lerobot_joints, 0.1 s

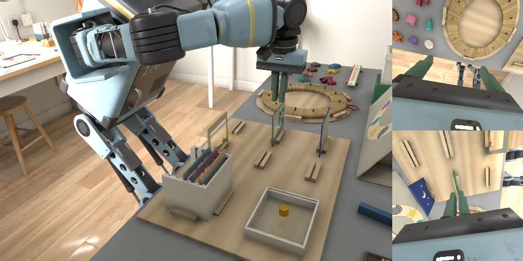R joints 136 26 -95 86 -78 92 -30, 560 -119 139, 0 0 -100, -100 0 0, 7. L joints 150 51 -97 109 -69 98 -122, 469 250 211, 0 0 -100, 0 -100 0, 110. Torso joints 329. Base. Camera 763 -897 474, -44 76 -48, 88 48 -5
{"right_j1.pos": 135.5, "right_j2.pos": 26.0, "right_j3.pos": -94.8, "right_j4.pos": 86.2, "right_j5.pos": -77.9, "right_j6.pos": 91.9, "right_j7.pos": -30.0, "right_grip.pos": 7, "left_j1.pos": 149.8, "left_j2.pos": 50.9, "left_j3.pos": -97.2, "left_j4.pos": 108.6, "left_j5.pos": -69.0, "left_j6.pos": 98.0, "left_j7.pos": -121.8, "left_grip.pos": 100, "t1.pos": 329.2, "forward.pos": 0.0, "left.pos": 0.0, "turn_left.pos": 0.0}

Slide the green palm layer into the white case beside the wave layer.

{"right_j1.pos": 135.2, "right_j2.pos": 23.6, "right_j3.pos": -94.5, "right_j4.pos": 84.2, "right_j5.pos": -78.1, "right_j6.pos": 91.7, "right_j7.pos": -29.7, "right_grip.pos": 8, "left_j1.pos": 149.8, "left_j2.pos": 50.9, "left_j3.pos": -97.2, "left_j4.pos": 108.6, "left_j5.pos": -69.0, "left_j6.pos": 98.0, "left_j7.pos": -121.8, "left_grip.pos": 100, "t1.pos": 329.2, "forward.pos": 0.0, "left.pos": 0.0, "turn_left.pos": 0.0}
